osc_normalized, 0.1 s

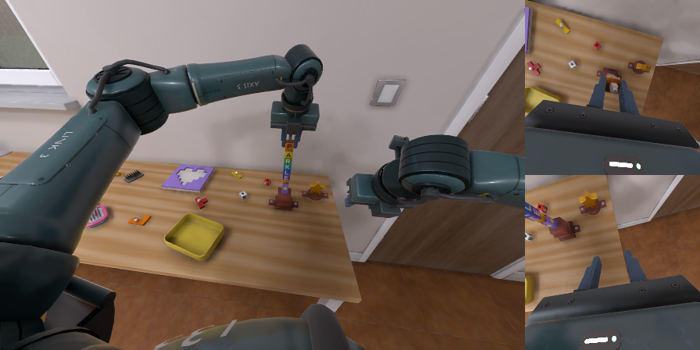R 451 -119 194, 51 5 -86, 13 -99 2, 42. L 578 75 260, 35 8 -93, 15 -99 -2, 23. Base. Head 16 38. Camera 113 24 497, 76 22 -61, 28 -96 0

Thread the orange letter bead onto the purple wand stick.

[0.000, 0.000, 0.000, 0.000, 0.000, 0.000, 0.24, -0.005, 0.001, -0.004, 0.000, 0.000, 0.000, 0.65, 0.000, 0.000, 0.000, 0.000, 0.000]
